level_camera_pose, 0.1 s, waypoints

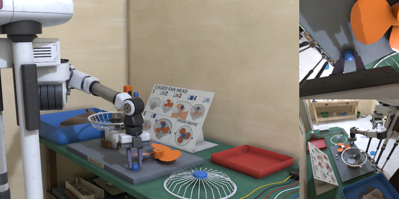R -57 483 1340, 2 100 -1, 94 -1 33, 29. Base. Camera 530, 0 17 99, 100 0 0
R486621585502600499594499533029 B500500500

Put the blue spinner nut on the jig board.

R486621585502600499594498533044 B501500500
